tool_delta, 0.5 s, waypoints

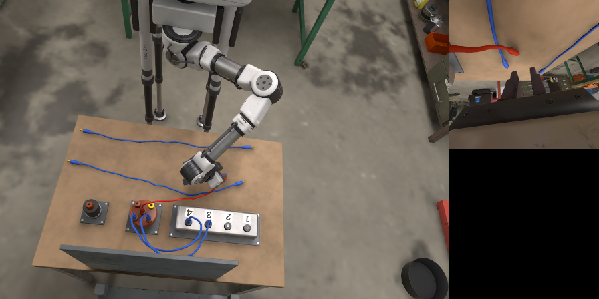R 177 1175 491, 54 76 35, -55 0 83, 25. Base. Camera 1256, 14 88 44, 99 -16 0

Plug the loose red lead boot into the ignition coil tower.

R529483546482511475500
